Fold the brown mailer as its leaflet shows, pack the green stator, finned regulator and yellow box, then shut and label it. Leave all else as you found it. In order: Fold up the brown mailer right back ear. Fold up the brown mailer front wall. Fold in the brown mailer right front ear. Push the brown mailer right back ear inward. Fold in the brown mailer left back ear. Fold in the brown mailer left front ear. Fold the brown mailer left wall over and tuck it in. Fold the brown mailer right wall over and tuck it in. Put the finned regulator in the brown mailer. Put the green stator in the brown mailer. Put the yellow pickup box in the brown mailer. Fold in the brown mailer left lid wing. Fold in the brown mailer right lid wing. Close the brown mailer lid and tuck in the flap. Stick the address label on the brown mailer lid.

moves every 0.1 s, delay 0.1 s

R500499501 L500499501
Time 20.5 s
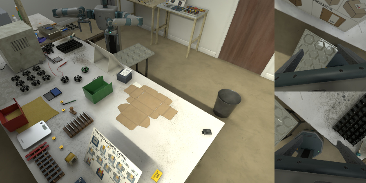C545 R337764777500600500402500518128e256711796 L425775720500600500402500518128e503718751

R500498501 L500497501
R500494501e500496499 L500494501e499495499
R500488501e500490499 L500488501e499489499
R500481501e500483499 L500481501e499483499
R500476501e500478499 L500475501e499478499
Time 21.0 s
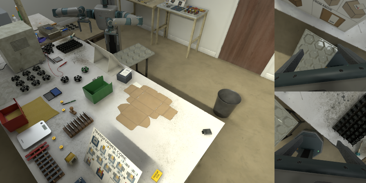C545 R337762777500600500402500518128e256709796 L425773720500600500402500518128e503716751

R500470501e501474500 L500470501e498474499
R500468501e501473500 L500468501e498473499
R501469502e501474499 L500469501e498474499
R501472502e501475499 L500472501e498474499
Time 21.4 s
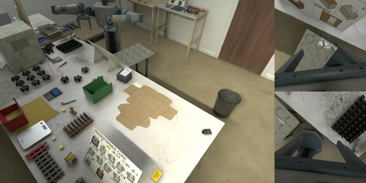C545 R337751777500600500402500518128e256697796 L425762720500600500402500518128e503705751

R500475501e500477499 L500475501e499476499
R500476501e500477499 L500475501e499476499
R500475501e500477499 L500474502e499476499
R500473501e500476499 L500473502e499476499
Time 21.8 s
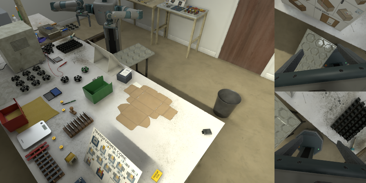C545 R337742777500600500402500518128e257688796 L425753720500600500402500518128e503696751

R500473501e500476499 L500473501e499475499
R500473501e500475499 L500473501e499475499
R500474501e500475499 L500474501e499474499
R500473501e500474500 L500473501e499474499
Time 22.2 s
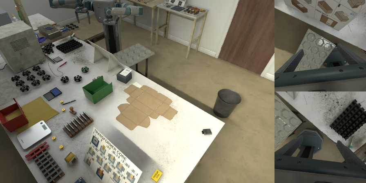C545 R337732777500600500402500518128e257679796 L425743720500600500402500518128e503686751

R500473502e500476499 L500473501e499475499
R500472502e500475499 L500472501e498475499
R500473502e500475499 L500472501e498475499
R500473501e500475499 L500473501e498474499
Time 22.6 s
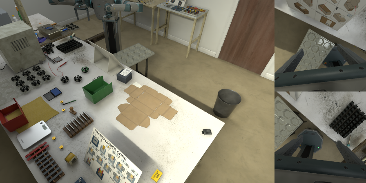C545 R337723777500600500402500518128e257669796 L425734720500600500402500518128e503677751

R500474501e500476499 L500474501e499475499
R500477501e500478499 L500478502e499477499
R500483501e500482499 L500483502e499482499
R500490501e500490499 L500489501e499489498
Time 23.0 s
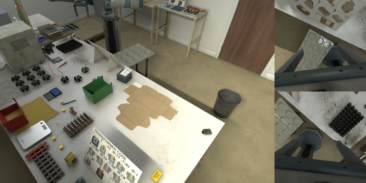C545 R337714777500600500402500518128e256661796 L425726720500600500402500518128e503668751

L500494501
hold
hold
hold
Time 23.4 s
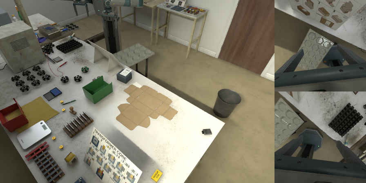C545 R337713777500600500402500518128e256660796 L425724720500600500402500518128e503667751

hold
B497502499
B492506498
B485510497
L503498503 B479514496
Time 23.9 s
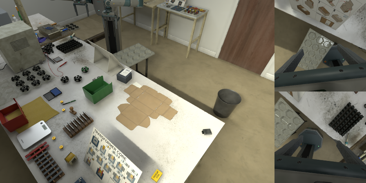C545 R338713778500600500402500519128e257659798 L426724721500600501402500518128e504667752

B473518495
B468522493
B464526492
B459529491
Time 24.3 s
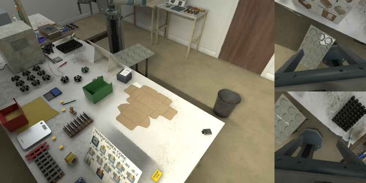C545 R349713793500600500402500521128e269659814 L435724734500600500402500520128e515667763

B455531490
B451534490
B448536489
B445538488
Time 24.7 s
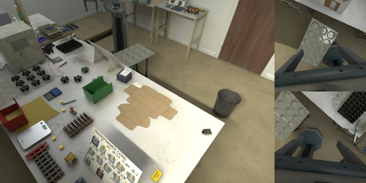C545 R363713809500600500403500523128e281659830 L447724748500600500403500523128e526667773

B443540488
B442541488
B441541488
B441541488
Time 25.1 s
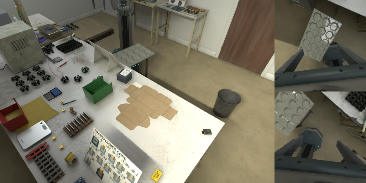C545 R385713834500600500404500527128e306659861 L467724770500600500404500527128e548667793

B442541487
B443540487
B444539488
B447537489
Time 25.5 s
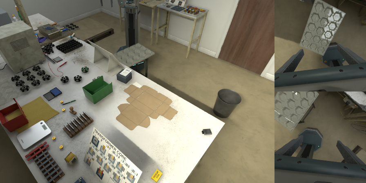C545 R406713856500600500405500531128e328659886 L485724789500600500405500531128e567667809

B450535490
B453532490
B457530491
B462527492
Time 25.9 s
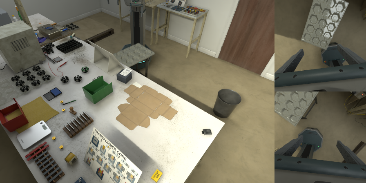C545 R424712874500600500406500534128e347660906 L501724804500600500406500533128e583667821

B467523493
B472519494
B477516495
B483512496
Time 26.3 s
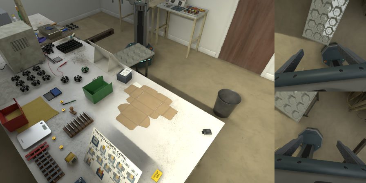C545 R435712884500600500406500535128e358660917 L511724813500600500406500535128e593667829

B489507497
B495503499
B499503500
B502505499
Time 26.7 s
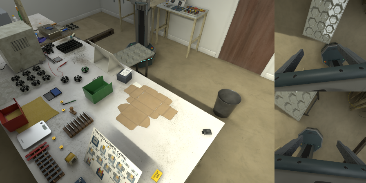C545 R437713886500600500407500536128e361660920 L513724815500600500407500536128e596667830

B505510498
B507515498
B509520498
B511525497
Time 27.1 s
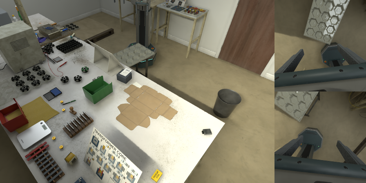C545 R441713882500600500407500536128e365660916 L516724810500600500407500536128e600667825

B513529496
B514533495
B516537495
B518541494
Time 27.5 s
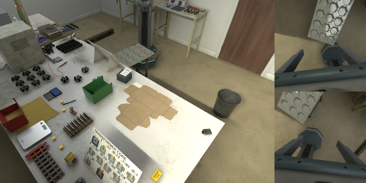C545 R451713872500600500407500538128e376659908 L525724799500600500407500538128e609667813

B520545494
B521548493
B523551493
B524555492
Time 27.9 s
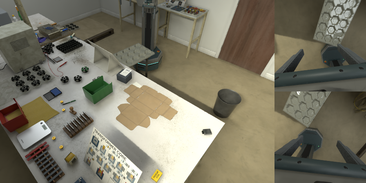C545 R463713859500600500408500539128e387659898 L536724785500600500408500539128e618667800

B525558492
B526560492
B528561491
B529563491
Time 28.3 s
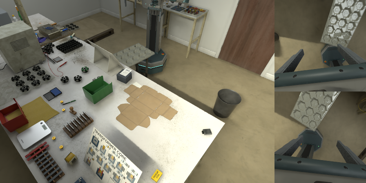C545 R482712839500600500409500542128e409659877 L553724762500600500409500542128e637667772

B529565491
B529567491
B530568490
B530568490
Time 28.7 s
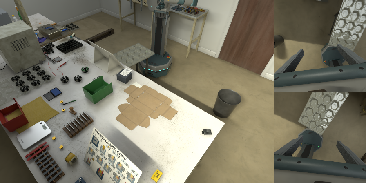C545 R501713817500600500410500545128e429659858 L570724738500600500410500544128e654667746

R501499501 B530568491
B530568491
B530568490
B530567490
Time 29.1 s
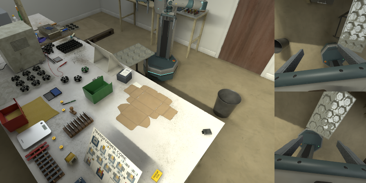C545 R517712797500600500412500547128e444659842 L584724717500600500412500547128e666667726

B529566491
B529564491
B528563491
B527561492
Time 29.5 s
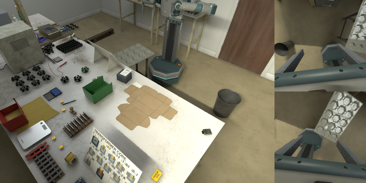C545 R537712772500600500413500550128e467659817 L601724690500600500413500549128e685667693

B525559492
B525556492
B524553492
B522549493
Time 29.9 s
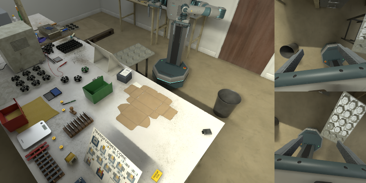C545 R551712752500600500414500552128e482659799 L613724668500600500414500552128e697667669

B520546494
B519543494
B517539494
B515535495
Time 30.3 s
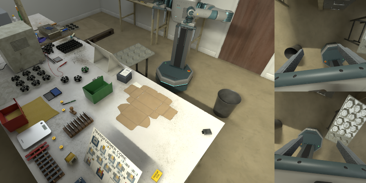C545 R562712737500600500415500553128e493659785 L622724652500600500415500553128e706667652

B513531496
B512527496
B510522497
B508517498
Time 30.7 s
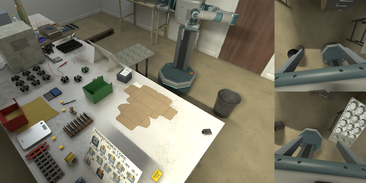C545 R568712727500600500416500554128e501659776 L628724641500600500416500554128e712667640

B505513498
B503508498
B502504499
B503502500
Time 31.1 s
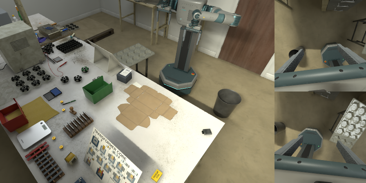C545 R571712724500600500416500555128e503659773 L630724638500600500416500554128e714667636

B506502500
B511504499
B516507498
B521510497
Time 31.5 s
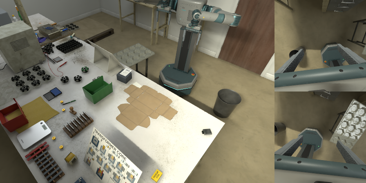C545 R569712720500600500416500555128e502660769 L628724634500600500416500555128e712667631

B525512496
B529513496
B534515496
B538517495
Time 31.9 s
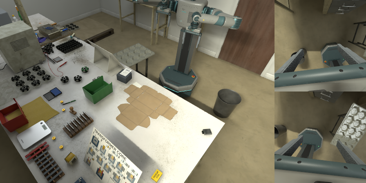C545 R566712707500600500417500556128e500659757 L624724621500600500417500556128e708667617

B541518494
B544520494
B547521494
B550522494
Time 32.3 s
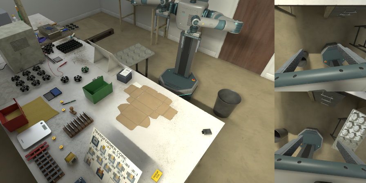C545 R561713688500600500418500557128e496659740 L618724601500600500418500557128e702667596

B553523493
B555525493
B556525493
B557525492
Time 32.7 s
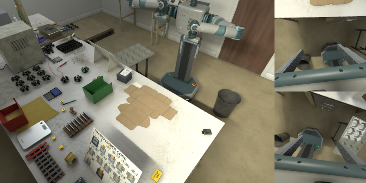C545 R555713665500600500419500559128e491659717 L610724576500600500419500559128e694667569

B558526492
B558526492
B558526492
B557526493
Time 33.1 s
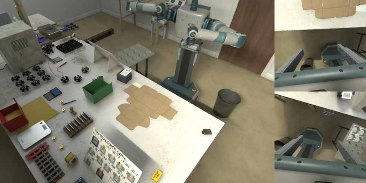C545 R549712643500600500421500561128e486659700 L601724553500600500420500561128e686667548

B556525493
B555524493
B554524493
B552523493
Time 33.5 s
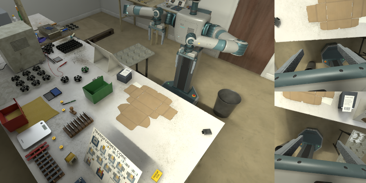C545 R540712616500600500422500563128e478659672 L591724525500600500422500563128e674667515

B549522493
B546521494
B543519494
B540518495
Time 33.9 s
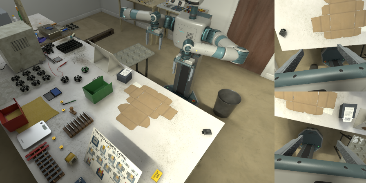C545 R534713599500600500423500564128e474659658 L583724506500600500423500564128e668667497

B536516495
B532514496
B528512496
B523511497
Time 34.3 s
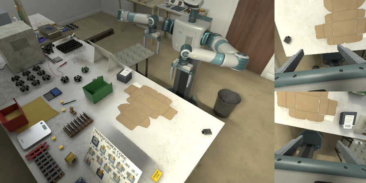C545 R529713584500600500424500565128e469659643 L577724491500600500424500565128e661667480

B519509497
B514506498
B509504499
B504502500
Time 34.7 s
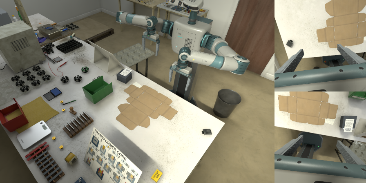C545 R526713576500600500425500566128e467659635 L573724483500600500424500565128e656667470

hold
hold
hold
hold
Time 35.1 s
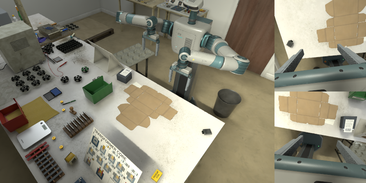C545 R526712577500600500425500566128e466659634 L573724483500600500424500565128e656667470

hold
hold
hold
R491518492500500500496 L490517507498505504492
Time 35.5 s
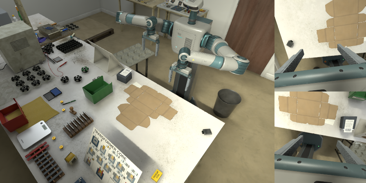C545 R526713576500600500425500566128e466659634 L573724483500600500424500565128e656667470

R481536481499500499489 L479536512496510509476
R473551474 L470551515494514511500
R471553472499500499492e493538497 L467553515494515512484
R471553472 L467552517494516513500
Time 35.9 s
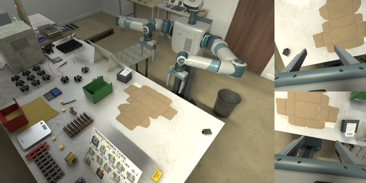C545 R520725569502600500425501566109e465668633 L565737487491599496433497574090e655673469

R472552472498500500493 L469551518494516513484
R473552473 L470551518494516514500e490536499
R472552473498500500492e499523496 L469552518494515513484e490536500
R471553472498500500500e500532493 L468552518494515513500e489539501
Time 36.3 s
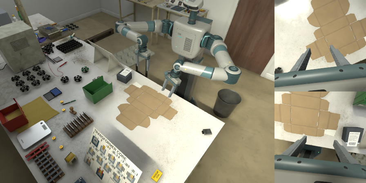C545 R508747558503600499425502566094e463683631 L552758493472596492451494587056e650688468

R471552471498500500493e501534491 L469552518494515513484e490540502
R472553472498500500500 L469551517493515514500
R472552472498500500492 L469551518493515514484
R472553472498500500500 L469551518494515513500
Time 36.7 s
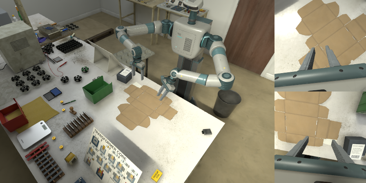C545 R498766548504600498425504566079e464694628 L541777499456590491470495595024e646702469

R472552471498500500493 L469551518494515513486
R472552471498500500500 L471550517494515513500
R472552472498500500493 L474549515494513512490e492542512
R473552473498500500500 L482546511496509509500
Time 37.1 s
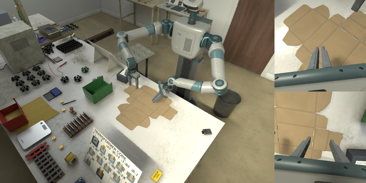C545 R489782539505600498425505565065e465702624 L531793505444583494486497599000e643715471

R475552474498500500495 L490540507497505505500
R482550480 L496526503
R491545487 L499512501499501501500
R497530494
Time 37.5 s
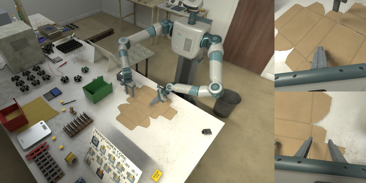C545 R481803530506600497425507565060e471715615 L527806507439579495493500600000e641727475

hold
hold
hold
hold
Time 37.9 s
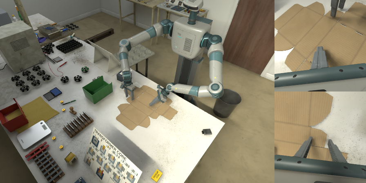C545 R480807530505600496425507565060e471717615 L527806507439579495493500600000e642727475

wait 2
R501498501 L501498501
hold
R501498501
hold
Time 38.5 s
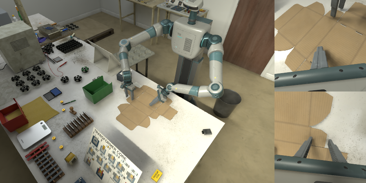C545 R480807530505600496425507565060e471717615 L527806507439579495493500600000e642727475

hold
L501503501
L500508501
L501514502
L501516502
L502518502
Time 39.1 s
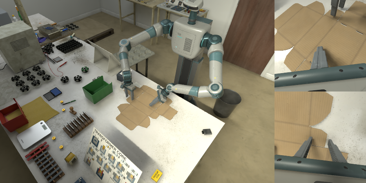C545 R480806530505600496425507565060e471716615 L527807507438578495493500600000e642728476

hold
hold
hold
hold
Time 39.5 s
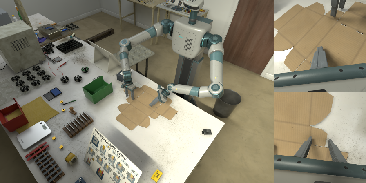C545 R481806530505600496425507565060e472717614 L527807507437577495493501600000e643729476

R500505498 L502519503
R501510496 L502521503
R504510495
R505505494
